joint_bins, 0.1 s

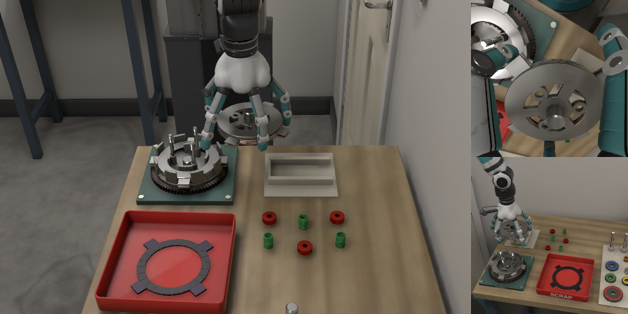R joints -14 30 124 1 26 -50, 472 104 973, 0 1 -100, 45 89 1, 132, tips 0 -71 147, 90 -30 145, 45 62 148, -44 61 147, -90 -29 145. Torso joints 816. Base. Camera 1372 173 1562, -80 -8 -59, -7 100 -5

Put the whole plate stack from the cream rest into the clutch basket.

137 127 129 129 128 104 189 128 128 128 128 128 128 128 128 128 128 128 128 128 128 128 128 128 128 128
